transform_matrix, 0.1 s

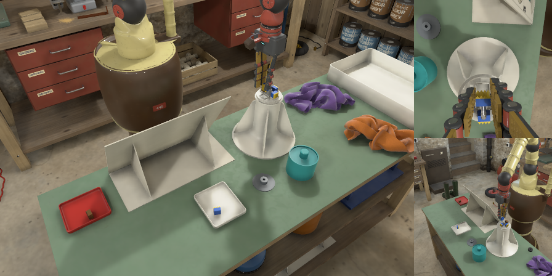R 567 254 1048, 0 0 -100, -99 -10 0, 21. Camera 1241 -362 1637, -63 36 -68, 51 86 -2
matrix: 0.102 -0.995 -0.002 0.567 -0.995 -0.102 -0.001 0.254 0.001 0.002 -1.000 1.048; gripper: 0.021

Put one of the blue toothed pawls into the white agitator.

matrix: 0.102 -0.995 -0.002 0.567 -0.995 -0.102 -0.002 0.254 0.001 0.002 -1.000 1.044; gripper: 0.000
